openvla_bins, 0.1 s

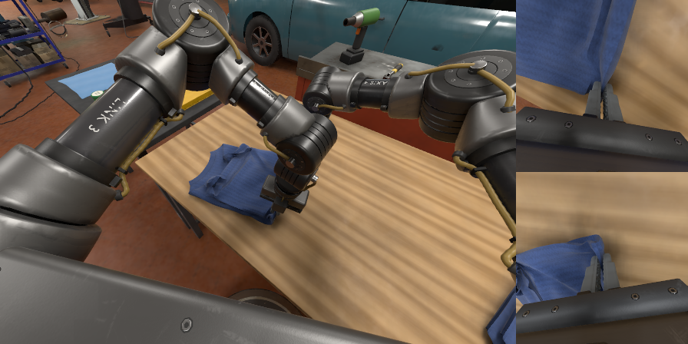R 127 -38 688, -12 58 81, 92 37 -12, 7. L 54 110 568, -12 57 81, 92 37 -12, 6. Base. Head 12 52. Camera 560, 0 -62 -78

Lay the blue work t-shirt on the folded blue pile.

127 125 124 128 128 128 10 127 125 124 128 128 128 0 128 128 128 128 128
